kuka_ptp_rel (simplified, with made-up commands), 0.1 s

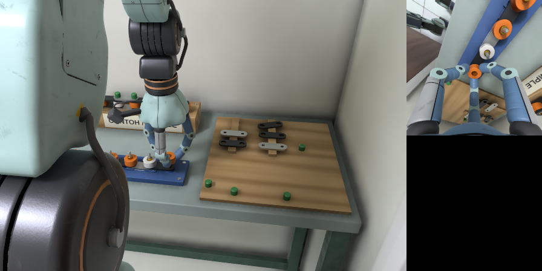R joints -1 20 127 -2 26 2, 362 3 900, -1 -1 -100, 100 0 -1, 21, tips 0 -18 146, 17 9 146, -16 9 146. Torso joints 285. Base. Camera -169 -153 1326, 81 13 -57, 15 -99 -1

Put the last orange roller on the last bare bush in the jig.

GRIP(6.0)
SET_index({index_x 0.0, index_y 1.0, index_z 0.1})
